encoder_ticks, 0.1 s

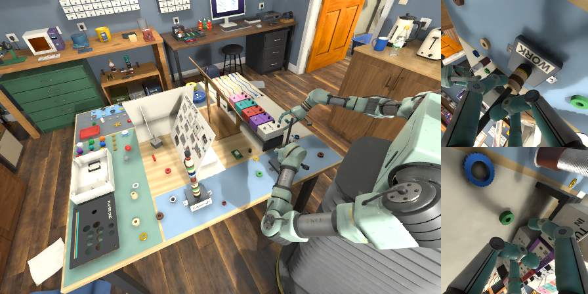R joints 31 51 -31 75 107 -69 -35, 568 -364 53, 42 51 -75, 48 58 66, 51, tips 0 29 102, 31 18 147, -31 18 147. L joints 38 13 -64 110 56 -85 40, 440 -114 83, 33 -56 -76, -38 65 -65, 35, tips 0 -29 103, 19 -10 147, -24 -11 148. Torso joints 418. Base. Camera 198 604 857, 49 -52 -70, -76 -64 -5
2396,2623,1693,2899,3268,1267,1650,51,0,29,102,31,18,147,-31,18,147,2475,2200,1315,3303,2683,1082,2503,35,0,-29,103,19,-10,147,-24,-11,148,418,0,0,2048

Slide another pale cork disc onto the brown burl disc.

2397,2623,1693,2899,3269,1266,1650,51,0,29,102,31,18,147,-31,17,147,2476,2199,1314,3301,2683,1083,2503,20,0,-29,103,9,-9,144,-16,-10,146,418,0,0,2048
